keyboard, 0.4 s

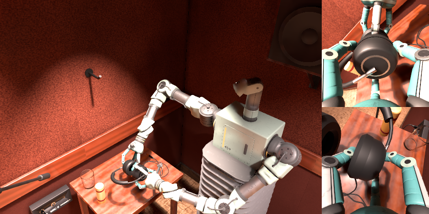R -194 1193 1195, -42 68 -60, -66 22 72, 48, tips 0 -50 149, 21 9 146, -20 12 146. L -118 1174 1117, -69 19 70, 72 19 66, 81, tips 0 48 146, 42 -25 146, -43 -24 146. Camera 1333, 0 55 84, 100 0 0

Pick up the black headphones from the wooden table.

R> z34 thumb 0 -56 -3 index 15 18 5 middle -16 18 5 L> x15
